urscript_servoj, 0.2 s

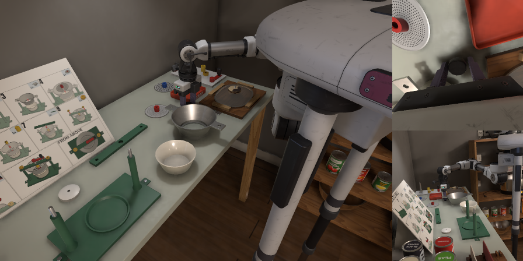R joints 51 101 -86 117 -79 89 -132, 670 61 824, 0 0 -100, 31 -95 0, 47. Torso joints 499. Base. Camera -64 517 1360, 66 -44 -61, -56 -83 1
servoj([0.8939, 1.7590, -1.5021, 2.0349, -1.3747, 1.5447, -2.3084])
rq_move(146)
set_torso([0.499])
set_base([0.000, 0.000, 0.0000])

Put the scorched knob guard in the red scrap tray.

servoj([0.9097, 1.7979, -1.4359, 2.0169, -1.3108, 1.5888, -2.3195])
rq_move(78)
